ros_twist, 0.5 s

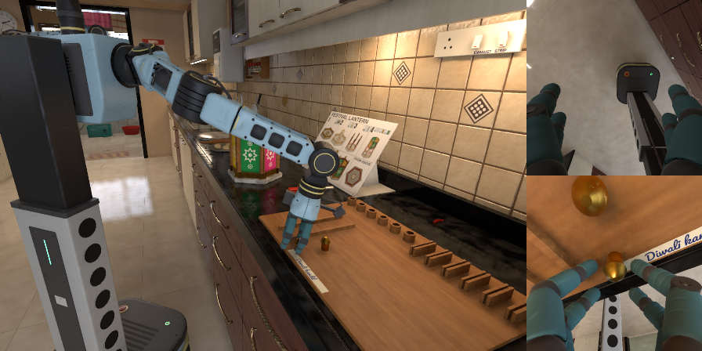R -25 -683 35, -5 26 -97, -99 -17 0, 34, tips 19 -25 131, 19 25 131, -19 25 131, -19 -25 131. L 378 249 360, 0 0 -100, 0 -100 0, 112, tips 19 66 131, 19 -66 131, -19 -66 131, -19 66 131. Base. Camera -631 -812 415, 90 30 -32, 32 -95 1

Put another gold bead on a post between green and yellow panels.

right_twist: {linear: {x: 0.000, y: 0.001, z: 0.000}, angular: {x: 0.00, y: 0.00, z: 0.00}}
right_gripper: {position: 0.017}
right_thumb: {thumb_x: 0.000, thumb_y: 0.018, thumb_z: 0.000}
right_index: {index_x: 0.000, index_y: -0.017, index_z: 0.001}
right_middle: {middle_x: 0.000, middle_y: -0.018, middle_z: 0.000}
right_ring: {ring_x: 0.000, ring_y: 0.018, ring_z: 0.000}
left_twist: {linear: {x: 0.000, y: 0.000, z: 0.000}, angular: {x: 0.00, y: 0.00, z: 0.00}}
left_gripper: {position: 0.112}
left_thumb: {thumb_x: 0.000, thumb_y: 0.000, thumb_z: 0.000}
left_index: {index_x: 0.000, index_y: 0.000, index_z: 0.000}
left_middle: {middle_x: 0.000, middle_y: 0.000, middle_z: 0.000}
left_ring: {ring_x: 0.000, ring_y: 0.000, ring_z: 0.000}
cmd_vel: {linear: {x: 0.000, y: 0.000}, angular: {z: 0.000}}
